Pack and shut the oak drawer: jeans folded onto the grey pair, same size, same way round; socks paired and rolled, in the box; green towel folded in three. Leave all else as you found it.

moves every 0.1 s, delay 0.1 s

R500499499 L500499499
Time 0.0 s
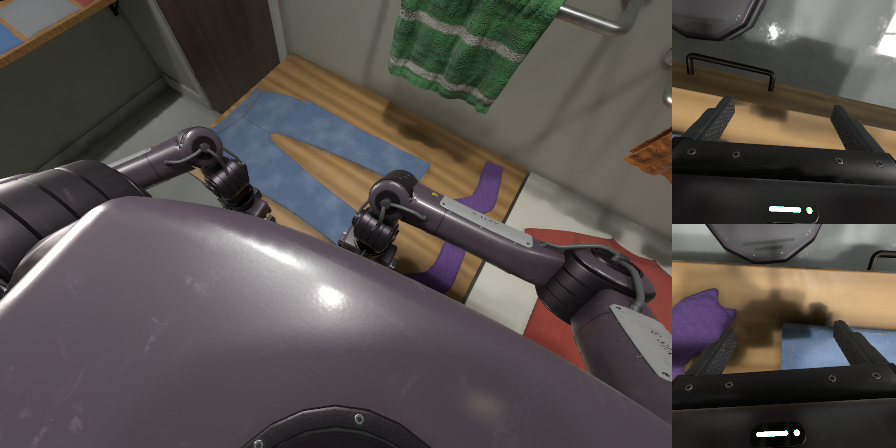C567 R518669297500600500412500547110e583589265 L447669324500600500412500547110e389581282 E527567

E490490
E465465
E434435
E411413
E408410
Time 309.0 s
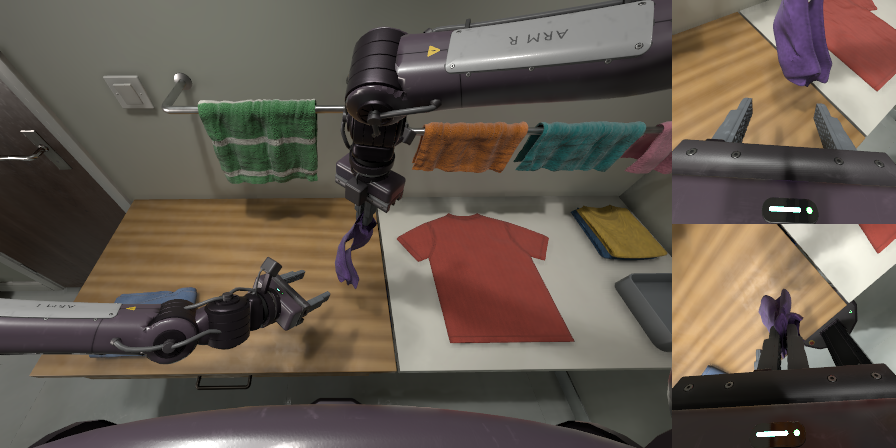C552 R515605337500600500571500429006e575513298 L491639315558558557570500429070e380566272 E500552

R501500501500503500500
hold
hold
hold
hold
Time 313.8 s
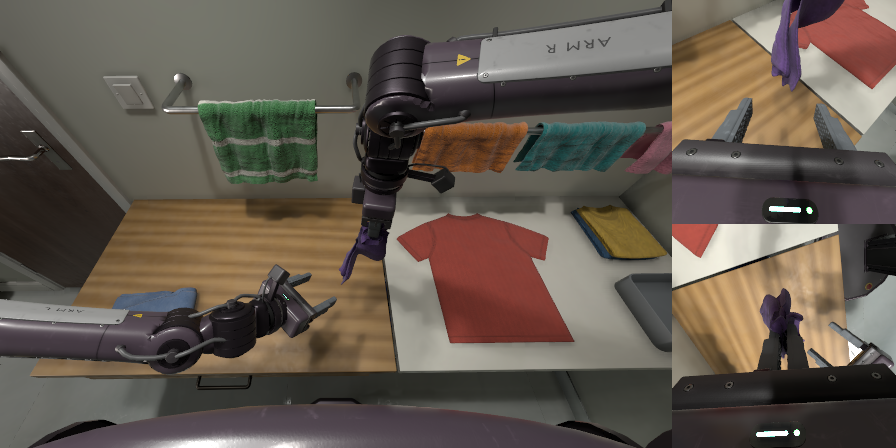C552 R519605328500600500472500404006e583514296 L492640315558558557570500429070e381567273 E500552

R503500493500516500500e500493495
R503499493500516500500e501496497
R503499494500517500500
R503499494500516500500
R502500496500509500500
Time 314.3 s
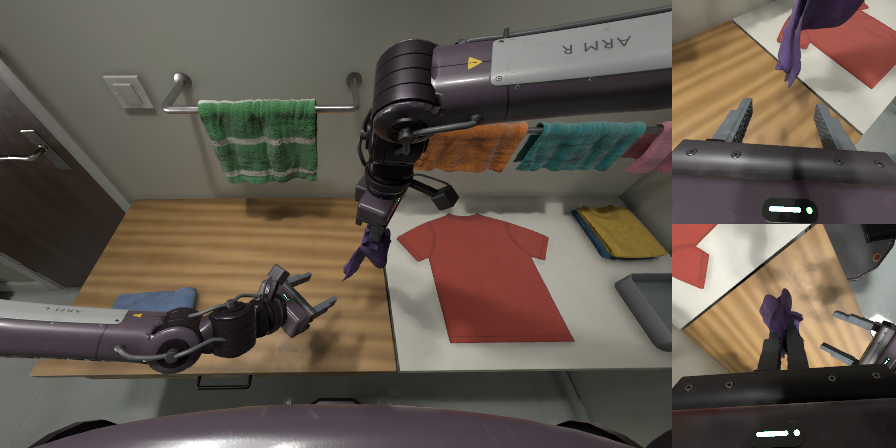C552 R520605325500600500446500416006e584513295 L492640315559557557570500429070e381567273 E500552

R502500498500503500500
hold
hold
hold
hold
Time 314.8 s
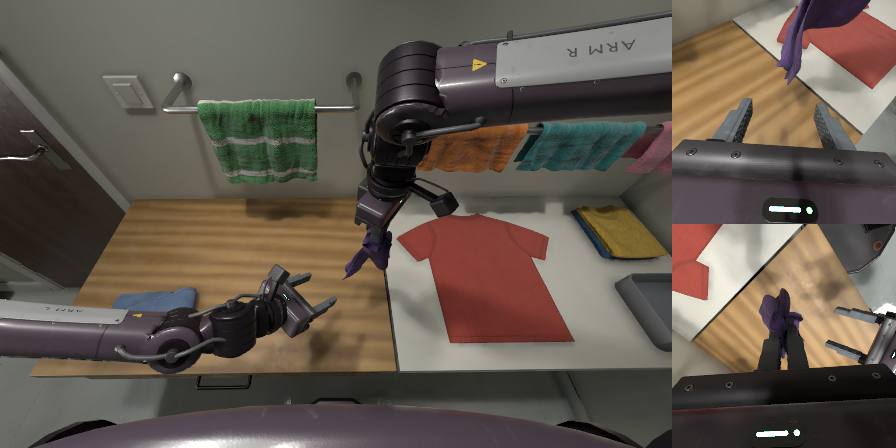C552 R520605325500600500442500419006e584513295 L492640315559558557570500429070e381567273 E500552

hold
hold
R500499499
hold
hold
hold
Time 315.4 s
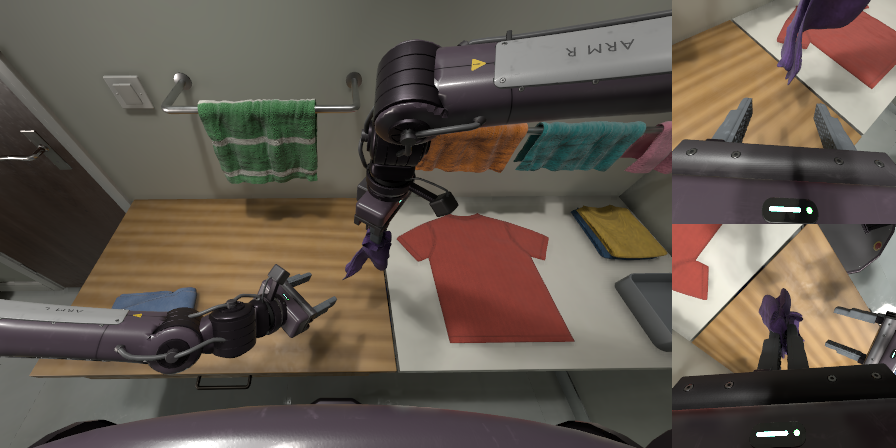C552 R520605325500600500442500419006e584513295 L492640315559558557570500429070e381567273 E500552

hold
hold
hold
hold
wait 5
L507497504
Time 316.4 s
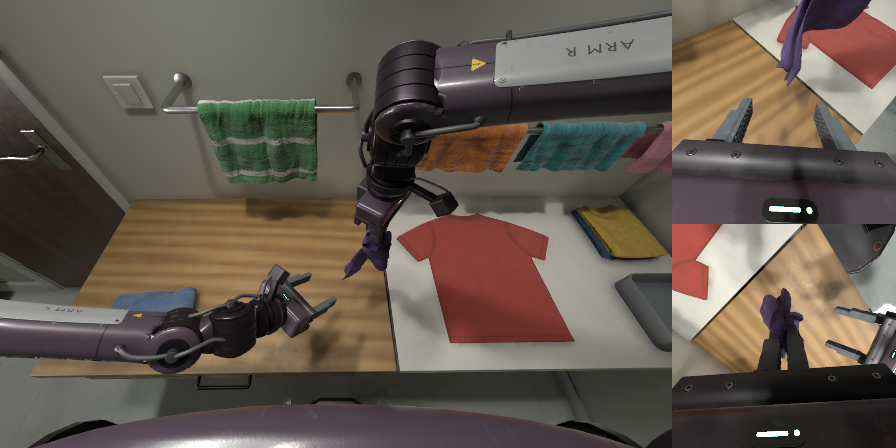C552 R520605325500600500442500419006e584513295 L492640315558558557570500429070e381567273 E500552

L514495510500500501496
L516496512
L515498512499500501494
L514498511499500501500
L513498510499500501495
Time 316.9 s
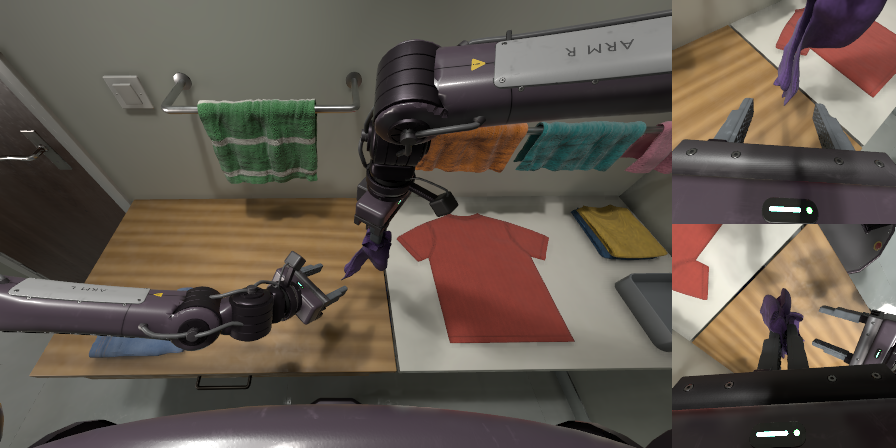C552 R520605325500600500442500419006e584513294 L499638322558559557570500429064e387568281 E500552

L512499508
L511499508500500501500
L511502509
L511504510500500500495
L511507509e513502512
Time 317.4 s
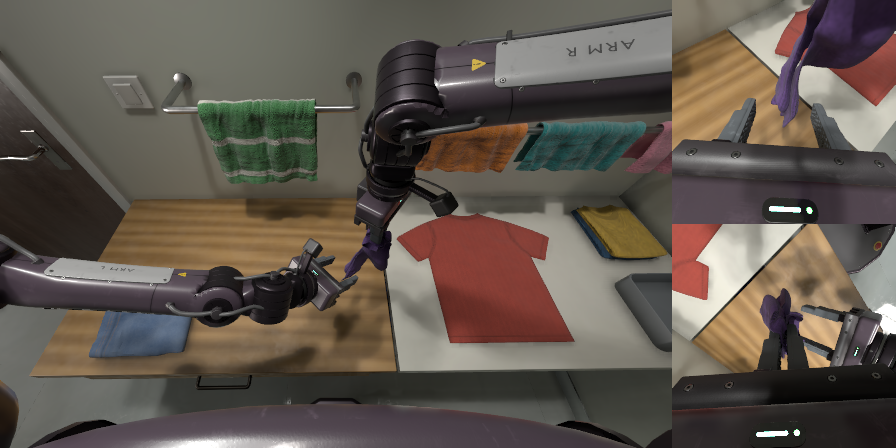C552 R520605325500600500442500419006e584513294 L506639327557560556570500429057e393569287 E500552

L511510508500500500497
L510511508
L508511506
L505508504
L504505502
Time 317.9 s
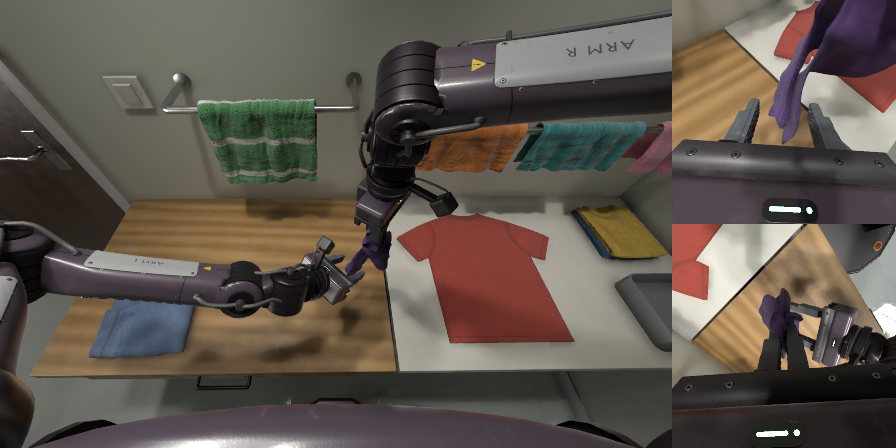C552 R520605325500600500442500419006e584513294 L510645332557560556570500429054e399572291 E500552

L502503501
L500501499500500500497
L500499499500500500497
L500499499
hold
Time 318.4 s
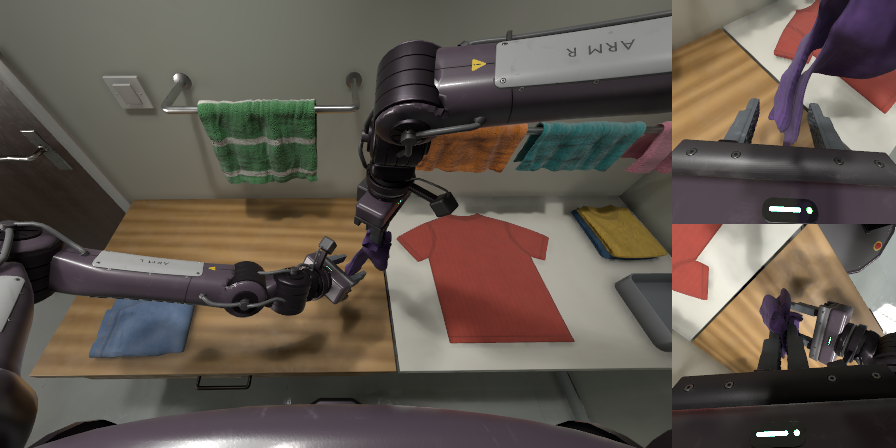C552 R520605325500600500442500419006e584513294 L511645332557560556570500429054e399572291 E500552

L500499499500500501489
hold
hold
hold
L500500498500501500490
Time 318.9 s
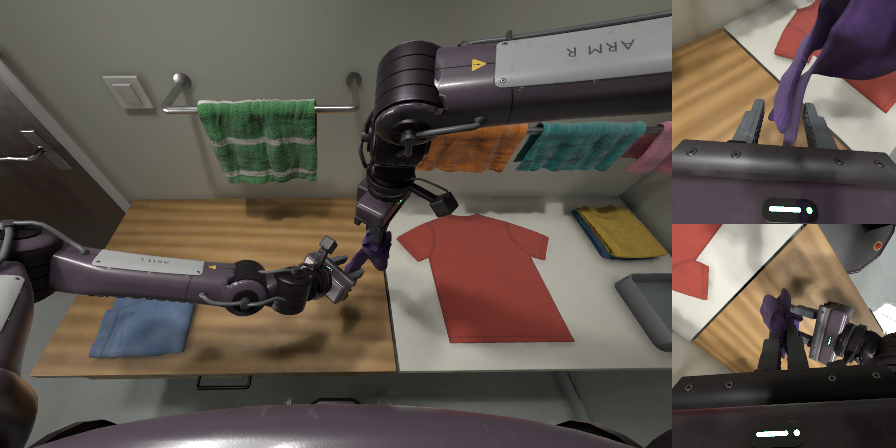C552 R520605325500600500442500419006e584513294 L511645332557560556570500429043e399572292 E500552

hold
hold
hold
L500499499500500500491
hold
L501499499
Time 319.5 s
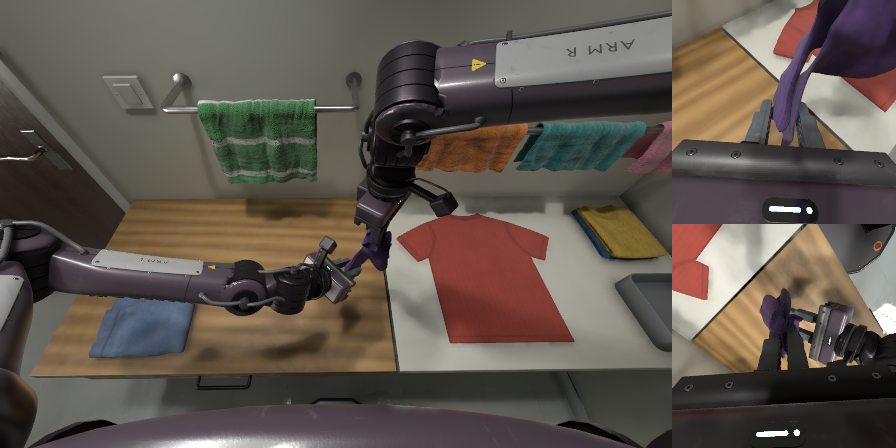C552 R520605325500600500442500419006e584513294 L511645332557561555570500428024e399572291 E500552

hold
L500500499500500500490
hold
hold
hold
L500499499500500500493
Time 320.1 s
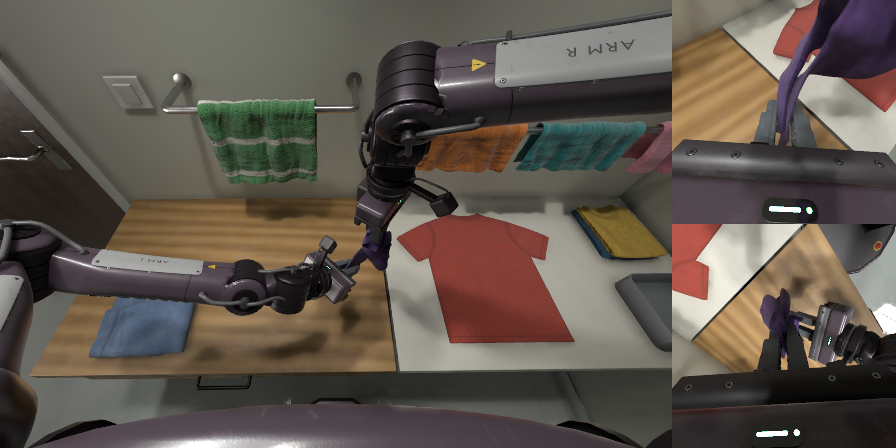C552 R520605325500600500442500419006e584513294 L511646332557561555570500428014e399572291 E500552

hold
hold
hold
L501499499501500500495
hold
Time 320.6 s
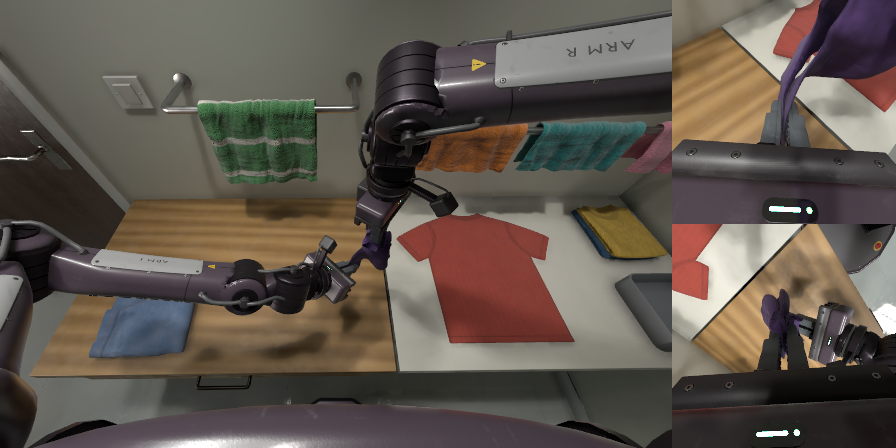C552 R520605325500600500442500419006e584513294 L511645332557560555570500428004e399572291 E500552

hold
L500500499
hold
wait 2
R501500499501497501500 L500499499500499499500
R501500500502493501500 L500499499500498497500
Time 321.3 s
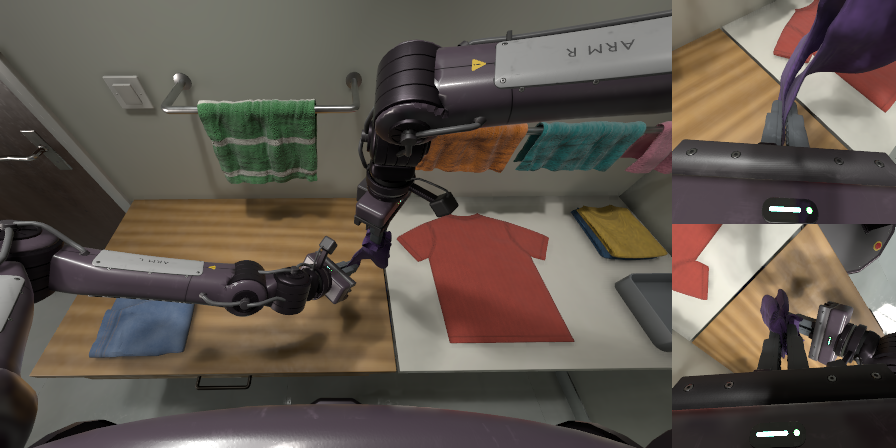C552 R520605325499600501444500417006e585513294 L511645332557559556570499429004e399572291 E500552

R502500500502491501500 L500499499500498496500
R501500500502490501500 L500500499500498495500
R501501501503489501500 L500500498500497494500
R501501501503488500500 L500500499500496493500
R501501501503486501500 L500499499499496492500
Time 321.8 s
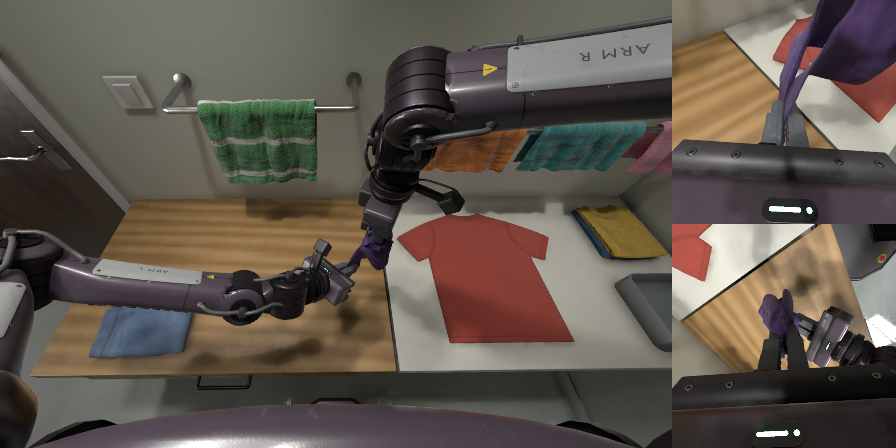C552 R521606326498600504461503408006e586513293 L511646332560554559573492432004e398575289 E500552

R500501502503484501500e502497497 L500499499498495491500
R501501502503484501500 L500499499497494490500
R500501502503484501500 L500499499497494489500
R500502502504484501500 L500499499497495489500
R500502502504484501500 L500500499496495489500
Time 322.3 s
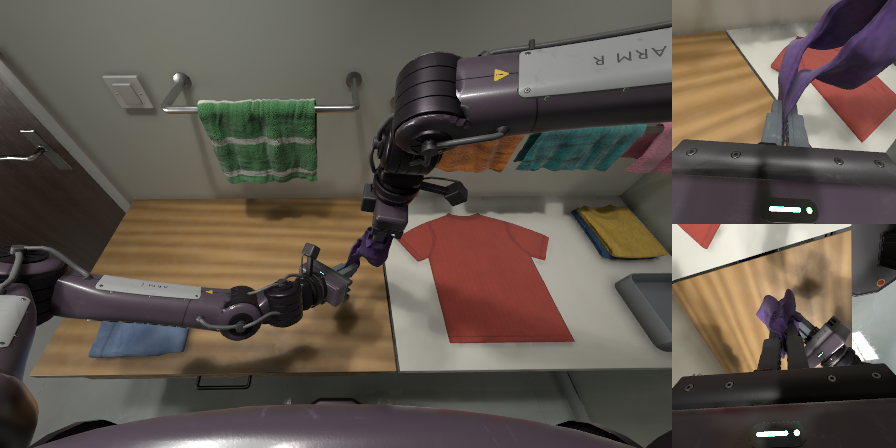C552 R521607328494599509490509401006e589512292 L511645332564546562576474441004e397580286 E500552

R500502502503484501500 L500500499495495488500
R500502502503484502500 L500500498495494488500
R500502502503484502500 L500499499495494488500
R500502502503484501500e502499498 L501499499495495487500e502507497
R499502502504485501500 L501499499494495487500
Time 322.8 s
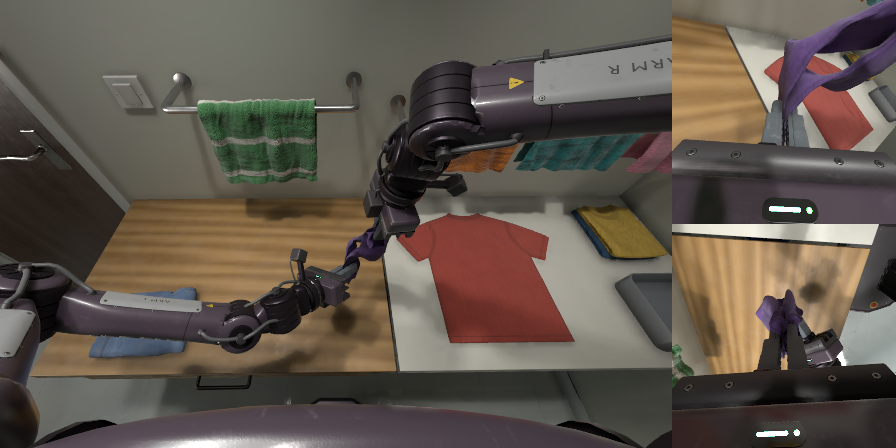C552 R520608329488599512520514403006e591513290 L511645332567537565573452452004e397584283 E500552

R498502502504484501500 L500499499494495486500
R499502502503484501500 L500499498494495486500
R499503503503484501500 L500500498494495486500
R500503503503484501500 L500500499493495486500
R499502502503484502500 L500499499492496486500
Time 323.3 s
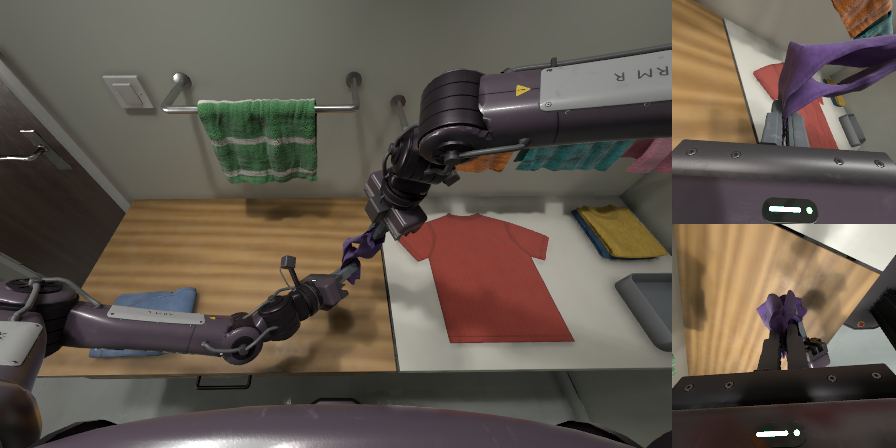C552 R520610331482597514548521415006e594514289 L511645332569527567561429466004e398589279 E500552

R499502502504484502500e503500498 L500499499492496485500
R500502502504486502500 L500499499492496484500
R501503499504492503500 L500499499487495482500
R502505496504498504500 L500500499481494480500
R503505495504501505500 L500500499478493479500e499503496
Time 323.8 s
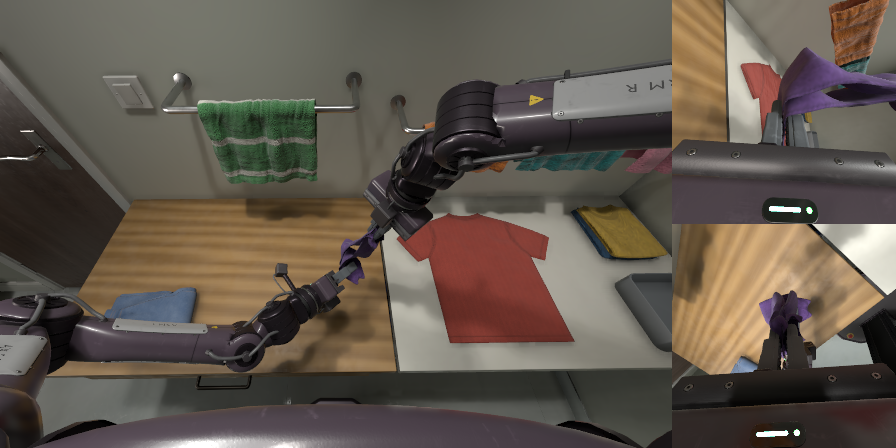C552 R520612332474595517562529427006e598515287 L511645332570520568536407491004e398593275 E500552

R502505496504501506500 L500499498477493478500
R501505496504501506500 L500499499477493478500
R501506496505501505500e515516495 L500500499478494478500
R501506496505501505500e516519495 L500499499478494478500
R501507496504501505500e516519494 L500500499477493478500
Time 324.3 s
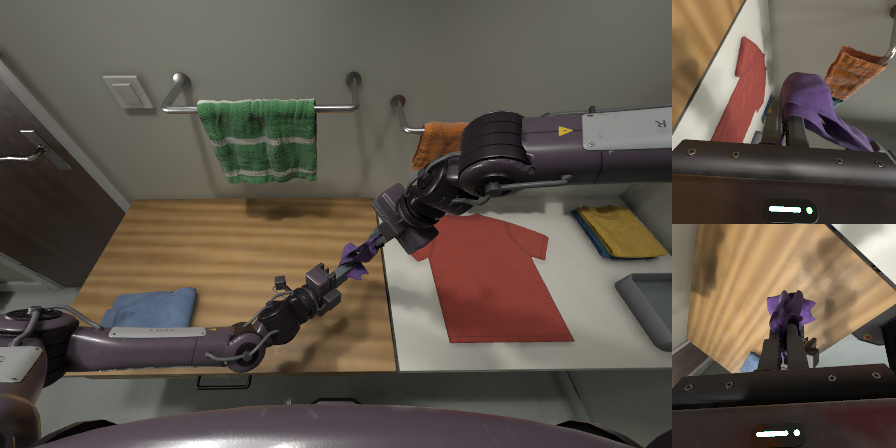C552 R521615330465590525557542429006e607523283 L511645332570521568495406534004e397596272 E500552

R501508495504501505500e516518493 L500499499478493478500
R502507495504501505500e514518492 L499500499479494480500
R501503496503501503500 L499500499487496487500
hold
hold
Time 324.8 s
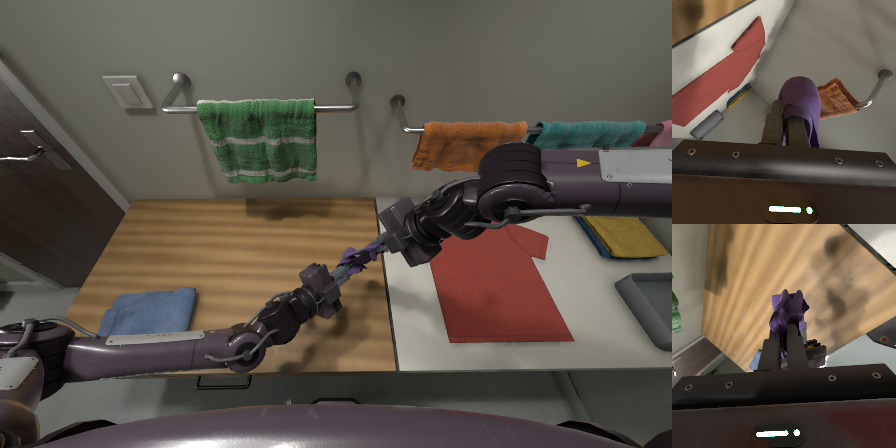C552 R521618329460586531553549431006e612529280 L510645332570521569466425557004e396598269 E500552

hold
hold
L500499499
L500498499
R499499499 L499498499
hold
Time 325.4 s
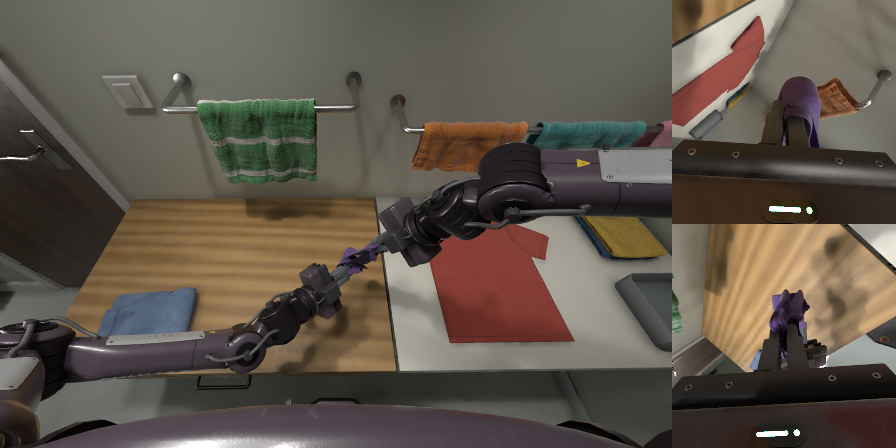C552 R521618329460586530553549431006e612529280 L511645332570521569467425557004e396597269 E500552

hold
hold
R500502498501500502500 L500500499494498494500
R501503496502500503500e508513495 L500499499488497488500
R502504495503500503500e510516493 L500499498484496484500
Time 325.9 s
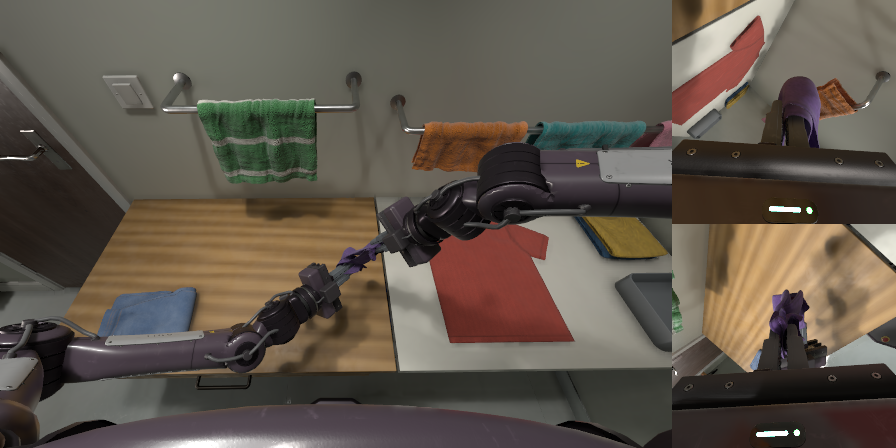C552 R521619329459586531552550431006e614532279 L510645332570521569461431561004e396598268 E500552

R502505496503500504500e511515491 L500499498481495482500
R500505497503501505500e510514491 L500500499479494480500
R499505498504501505500 L500500499477493477500
R498506498504500505500 L499499499474492474500
R499507497504500505500e509516490 L499499499472491473500
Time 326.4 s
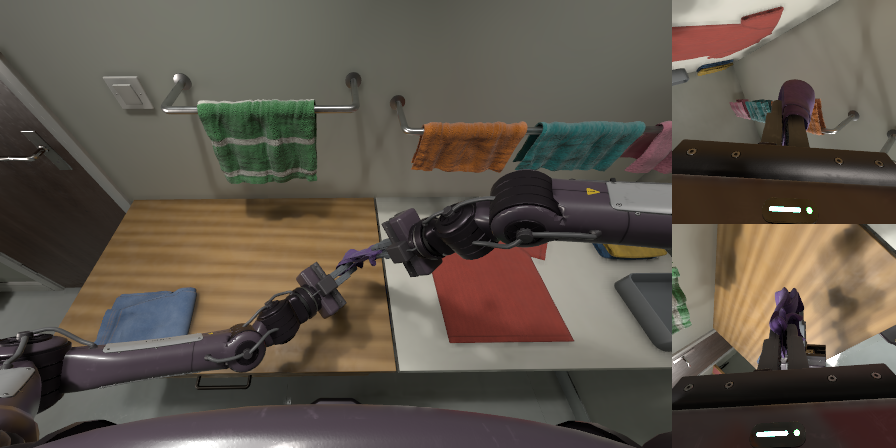C552 R521622328452580537547558434006e619539274 L510645332570521568435478573004e396600263 E500552

R499507496505501506500e510519487 L499499499471491472500
R500508496505501506500e510518485 L500500499471492471500
R500509495505500506500e508517487 L500500499471492471500
R500508495505500506500e508515486 L499499500472491472500
R500506496504501506500e507512488 L499499499473492474500
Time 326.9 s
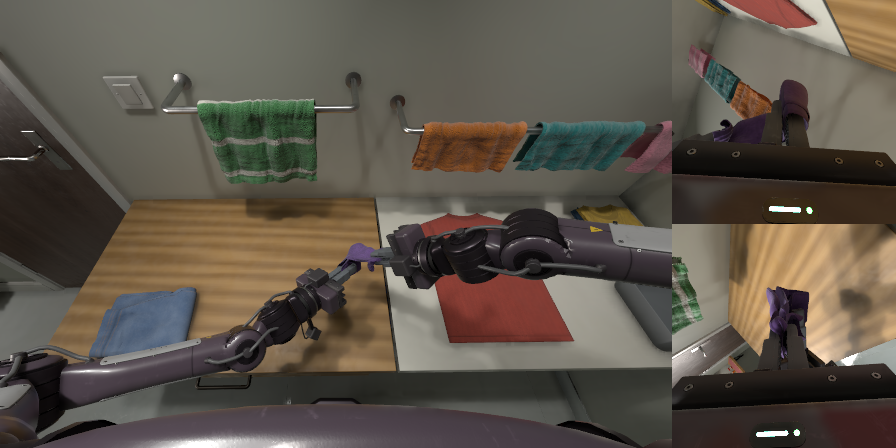C552 R521627326444571543540569439006e624549267 L510645332570521568433551553004e397603258 E500552

R500504498504501505500e503510491 L499500499475493475500
R499503499504500504500e502507495 L499499499478493478500
R498502500503500504500 L499499499481494481500e502503496
R498501500503501504500 L499499499483495483500
R498501499 L499500500486496486500
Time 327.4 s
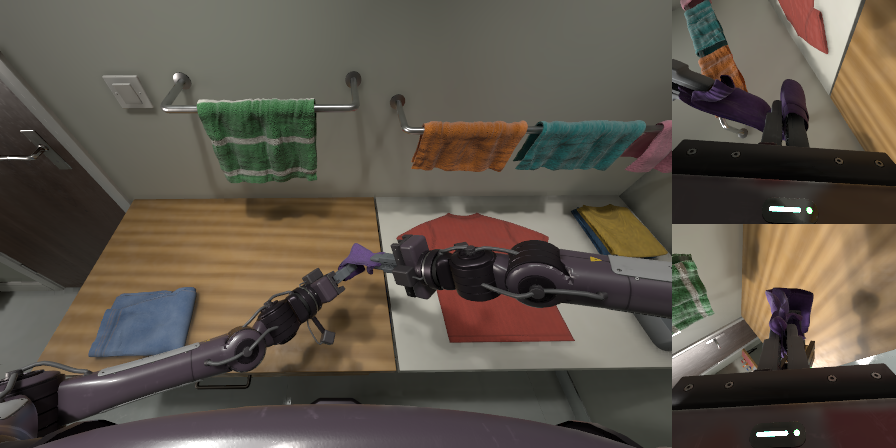C552 R521629326439563549533576443006e625552264 L510645332570521568459590515004e397605254 E500552

R499501499501500501500 L499500499492498492500
L499499499
hold
hold
hold
R499500498502500502500e502507495 L499499499494498495500
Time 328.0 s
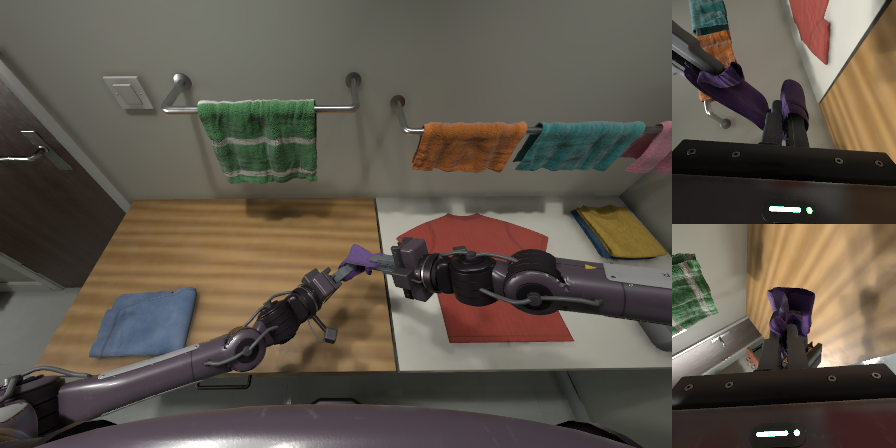C552 R521630326438561550531577444006e625552264 L510645332570521568467594505004e397606254 E500552

R498502498504501504500e502511494 L499499499489496489500
R499505498505501506500 L500500499485495485500
R499505499506501506500 L500500499483495483500
R499507499507502507500 L499500499480494480500
R498507499507502508500 L498499500477493477500
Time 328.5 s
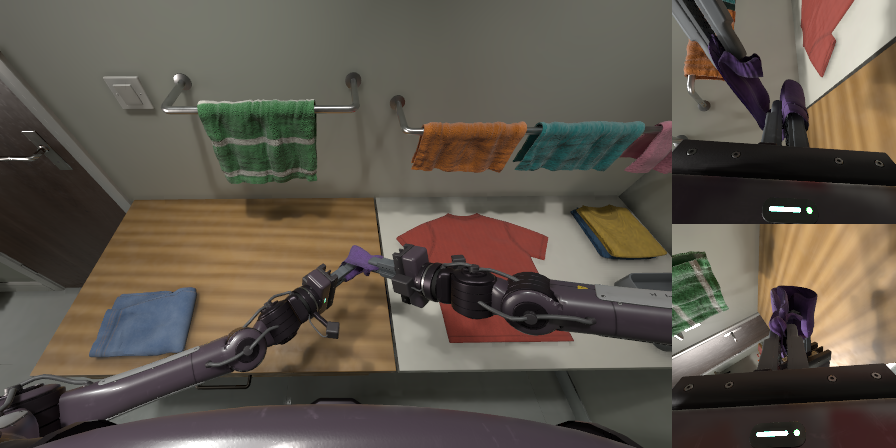C552 R520633326434549556522585452006e625558262 L510645332570521568496597475004e398608250 E500552

R497507498507502508500 L499499500476493477500e503504494
R497505499508502508500e496519501 L499499499477493477500
R497504500508502508500e496520500 L499500499477493477500
R497504500508501508500e494519503 L499500499477493477500
R497503500508501507500 L499500499478493479500e509509485
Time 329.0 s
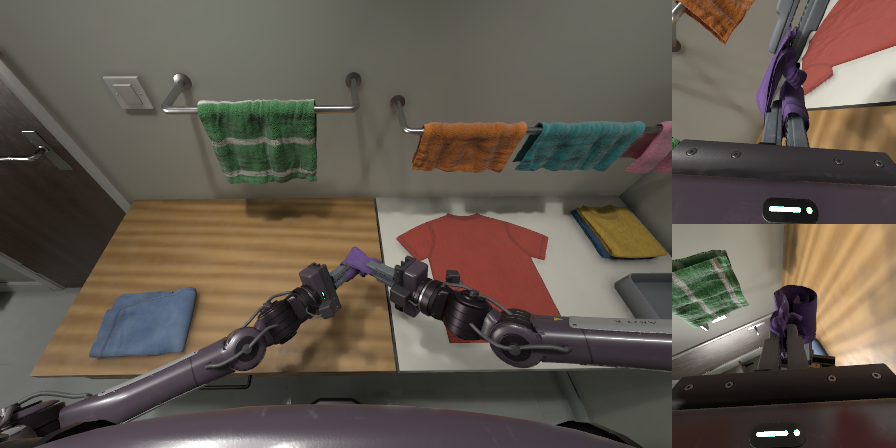C552 R518636327430531564508593464006e623568264 L510645332570521568539569439004e400610245 E500552

R497503500507502507500 L500499499481494481500e515513476
R497503500506502506500 L500498499482494482500e530519460
R497503501506501506500 L500499500482494482500e548523447
R497503500506501506500 L498500499483495483500e559519448
R497503499505501505500 L497500499485495485500e559512460
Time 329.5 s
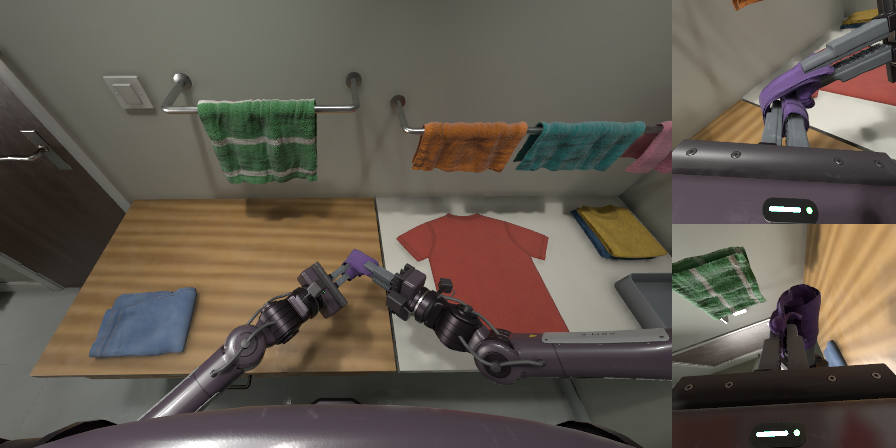C552 R517638328429515569496597475006e618576267 L511645332570521568563527427004e420619223 E500552

R498502500504501504500 L497500500489496490500e545506476
R499502500 L497500501495498495500
hold
hold
hold
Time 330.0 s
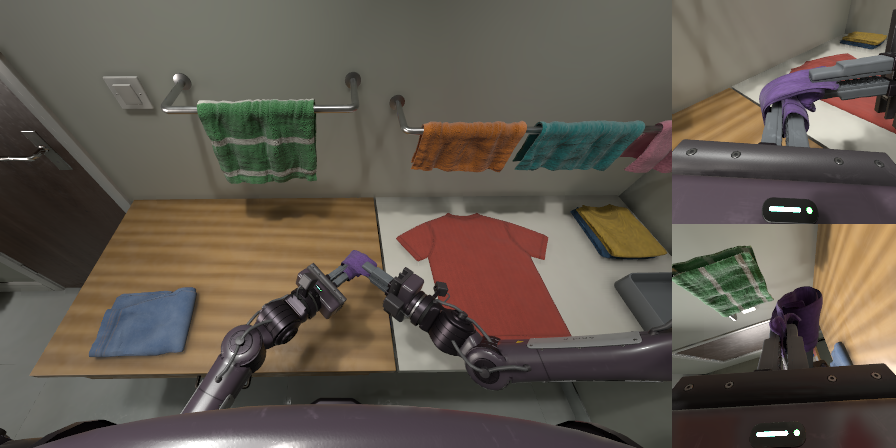C552 R516639328429510570492597478006e616579268 L510645332570521568567513427004e431621216 E500552

hold
hold
R500500498500500500503
R500502497500500500511
R500503497
R500504497500500499520
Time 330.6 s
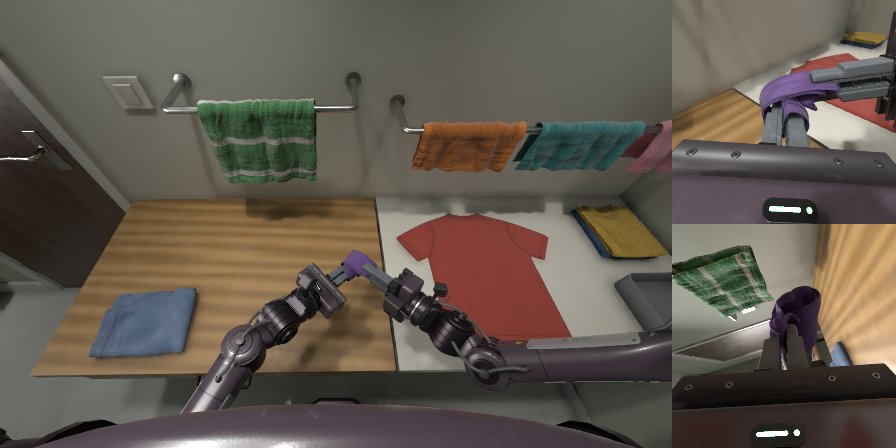C552 R516640328429510570492597478016e616580268 L510645333570521568567514427004e431621216 E500552

R500504496 L500499499
R500504496500500500505
R500505496
R501507496500500500504
R502508494
